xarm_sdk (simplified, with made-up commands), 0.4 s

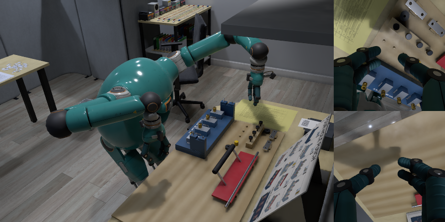R 349 -345 144, -1 -1 -100, 30 95 -1, 28, tips 0 -23 145, 12 22 146, -12 21 146. L 538 175 170, -1 0 -100, 53 -85 0, 28, tips 0 23 146, 12 -22 146, -12 -22 146. Base. Camera 886 -1003 852, -50 70 -52, 84 54 -7
right.set_servo_cartesian([349.3, -344.5, 143.8, -179.6, -0.3, 162.4])
right.set_gripper_position(187)
right.move_thumb(0.0, -23.3, 145.4)
right.move_index(11.5, 21.7, 146.2)
right.move_middle(-11.5, 21.4, 146.2)
left.set_servo_cartesian([537.6, 174.8, 170.1, -179.9, 0.4, 32.2])
left.set_gripper_position(187)
left.move_thumb(0.0, 23.0, 145.7)
left.move_index(11.5, -21.7, 146.5)
left.move_middle(-11.5, -22.0, 146.4)
base.move(0.0, 0.0, 0.0)

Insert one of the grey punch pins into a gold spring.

right.set_gripper_position(191)
right.move_thumb(0.0, -23.4, 145.4)
right.move_index(11.5, 21.8, 146.1)
right.move_middle(-11.5, 21.5, 146.2)
left.set_servo_cartesian([577.1, 178.3, 99.0, -180.4, 0.0, 34.1])
left.set_gripper_position(189)
left.move_thumb(0.0, 23.3, 145.7)
left.move_index(11.5, -22.3, 146.8)
left.move_middle(-11.5, -22.1, 146.4)
